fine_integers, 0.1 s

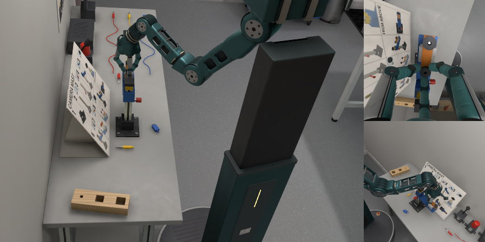R 475 304 232, -3 -1 -100, -63 -78 2, 24, tips 0 -18 151, 17 10 152, -20 11 153. Base. Camera -960 754 1360, 66 -33 -68, -35 -93 12
47547,30395,23201,29467,-10421,-422,2378,0,-1790,15101,1729,998,15202,-1966,1135,15284,0,0,0

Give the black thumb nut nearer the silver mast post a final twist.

47482,30385,23202,29342,-10521,-462,3142,0,-2223,15142,2126,1197,15146,-2228,1313,15230,-3,-1,1
